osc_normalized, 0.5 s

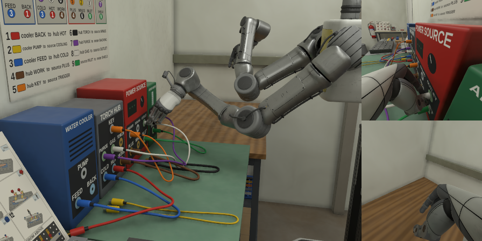R 503 -443 293, 37 21 -91, 43 -90 -3, 18, tips 15 27 134, 16 75 136, 7 47 80, -11 43 71. L 760 139 131, 58 0 -81, 2 -100 2, 0, tips 17 -41 134, 17 -66 135, 7 -48 72, -11 -44 64. Base. Camera 330 1410 507, 22 -94 -27, -97 -23 0

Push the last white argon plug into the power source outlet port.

[0.006, 0.000, -0.003, 0.000, 0.000, 0.000, 0.66, 0.000, 0.000, 0.000, 0.000, 0.000, 0.000, 0.000, 0.000, 0.000, 0.000, 0.000, 0.000, -0.024, 0.004, -0.006, 0.000, 0.000, 0.000, 0.99, 0.000, 0.000, 0.000, -0.001, 0.000, 0.007, 0.001, -0.004, -0.017, 0.000, -0.010, -0.011, 0.000, 0.000, 0.000]
